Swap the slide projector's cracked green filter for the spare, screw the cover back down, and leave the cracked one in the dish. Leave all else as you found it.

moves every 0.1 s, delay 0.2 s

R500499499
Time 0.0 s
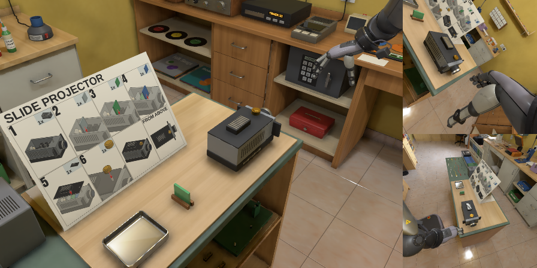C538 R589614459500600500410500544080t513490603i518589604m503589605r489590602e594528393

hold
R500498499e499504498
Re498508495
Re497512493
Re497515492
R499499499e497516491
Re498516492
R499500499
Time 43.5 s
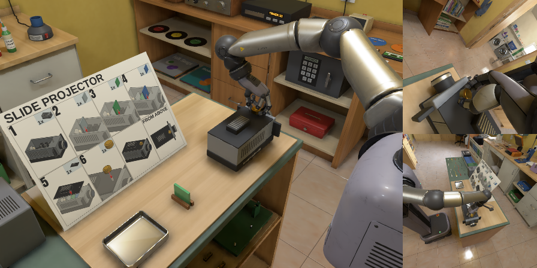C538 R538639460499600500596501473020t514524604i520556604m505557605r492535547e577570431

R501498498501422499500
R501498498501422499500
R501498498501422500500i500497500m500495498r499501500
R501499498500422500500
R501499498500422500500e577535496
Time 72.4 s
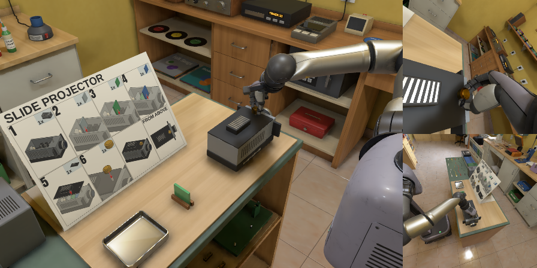C538 R539639459500600498463502593020t511524604i520557605m505557605r492537547e624595426

R502497502502461502500
Rt500513496i500497499m500491497
hold
hold
hold
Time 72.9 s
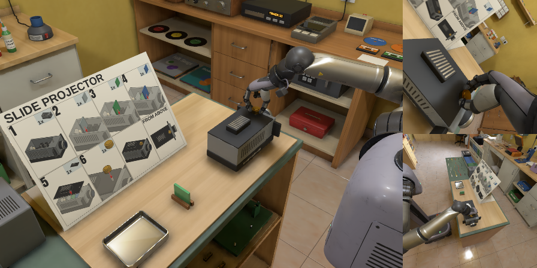C538 R538638459500600500416500555019t512524604i520554605m506557606r492537547e628604422

R500498501
hold
R500497501
R500496501500500499500
hold
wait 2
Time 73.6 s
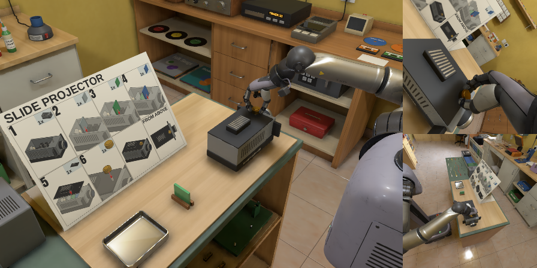C538 R539638459500600500415500553019t512524604i520554605m506557606r492537547e628604422

hold
R500498500
R500493500t500512496i499496499m499492497
R498487498
R491481490500502500500
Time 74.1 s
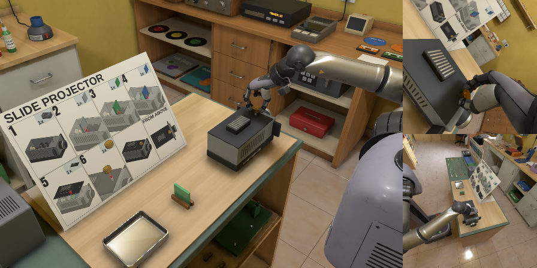C538 R539637459500600500415500553019t512524604i520554605m506557606r492537547e628604422

R481479479
R469482465500504500500
R460488454500504500500t502512497m499491497
R455494447500505500500
R453498444500505500500
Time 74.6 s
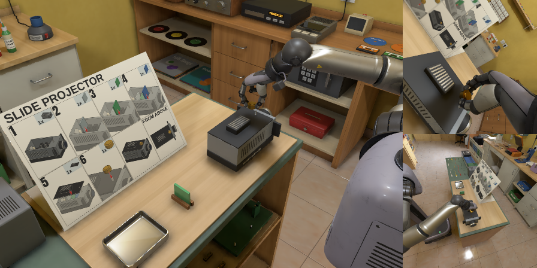C538 R531630451500600500417500556019t512524604i520554605m505557606r492537547e624595426

R452500443500505500500e447435512
R451501443499505500500e438440508
R451503443499505501500e430449503
R452509444499505501500e427459499
R460525452499504501500
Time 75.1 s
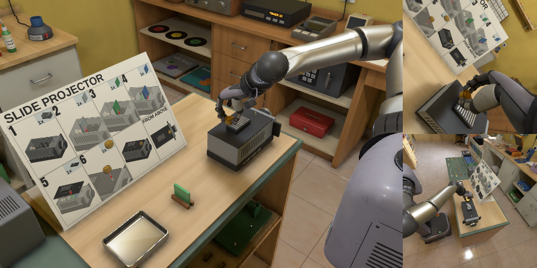C538 R513630431501600501421500562019t513524604i520554605m505557606r492537547e604570430

R470543463
R482558477
R491566488
R497564494
R499556497t500509498i499498500m500494498e477530506
